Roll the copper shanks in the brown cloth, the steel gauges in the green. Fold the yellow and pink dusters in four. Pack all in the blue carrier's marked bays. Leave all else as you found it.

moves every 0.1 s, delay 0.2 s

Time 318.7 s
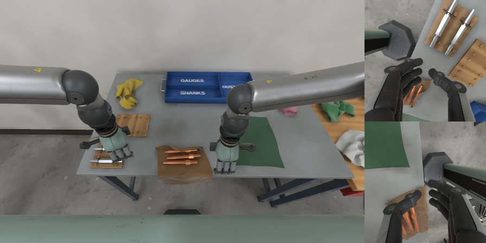C555 R540647304500598479499479402014t500483645i523515647m500515646r477515646e606547311 L446635314501600500464500593012t500516645i523486646m500486647r477486647e381538296 E500554

hold
Lt500508503i500488503m500491503r500488503
Lt500524505i500460505m500472505r500460505
Lt500548503i500433496m500453502r500434495
Lt500549499i500428482m500450497r500435486
Lt500540495i500451479r500456484
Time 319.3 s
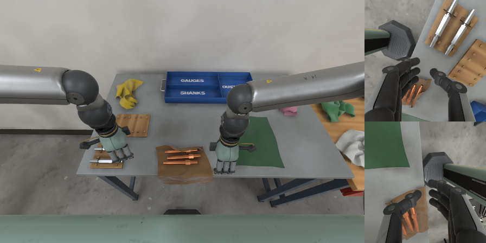C555 R540647304500598479499479402014t500483645i523515647m500515646r477515646e606547311 L446635314501600500464500593029t500523648i523473650m500476650r477472651e381538296 E500554

Li500475484r500478488
Lt500512496m500494498r500487491
Li500493494r500489492
Ri500501500r500501501 Lt500502499
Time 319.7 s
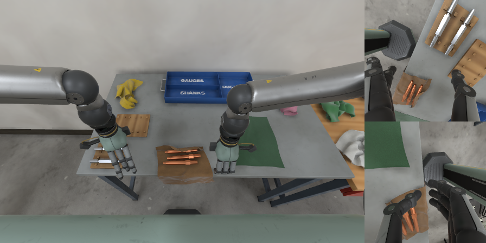C555 R540647304500598479499479402014t500483645i523515647m500515646r477515646e606547311 L446635314501600500464501593125t500571647i523404635m500428648r477408637e381538296 E500554

Rt500492503i500513503m500508503r500513504 Li500496496
Rt500477506i500543504m500527506r500541505 Li500497497
Rt500455504i500568493m500546503r500566495 Li500497497
Rt500448497i500570481m500549497r500570481 Lr500498498
